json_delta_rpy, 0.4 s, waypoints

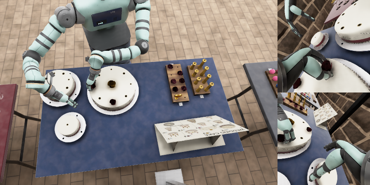R 550 -363 194, -7 11 -99, 81 59 1, 81, tips 13 -10 103, 18 89 104, 3 90 105. L 460 -222 107, 0 0 -100, -71 70 0, 35, tips 13 -14 105, 18 -62 106, 3 -62 105. Base. Camera 991 -172 1117, -35 19 -92, 37 93 5

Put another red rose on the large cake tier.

{"right": {"position": {"x": 0.3, "y": 0.4, "z": 0.0}, "rotation": {"roll": 0.3, "pitch": -0.1, "yaw": -0.3}, "thumb": {"thumb_x": -0.2, "thumb_y": 0.1, "thumb_z": 0.0}, "index": {"index_x": 0.0, "index_y": -0.1, "index_z": 0.0}}, "left": {"position": {"x": 0.4, "y": 0.4, "z": 8.7}, "grip": 0.67, "thumb": {"thumb_x": 0.0, "thumb_y": 8.2, "thumb_z": 0.0}, "index": {"index_x": 0.0, "index_y": -10.5, "index_z": 0.0}, "middle": {"middle_x": 0.0, "middle_y": -10.3, "middle_z": 0.0}}, "base": {"forward": -0.1, "left": 0.0, "turn_left": 0.0}}
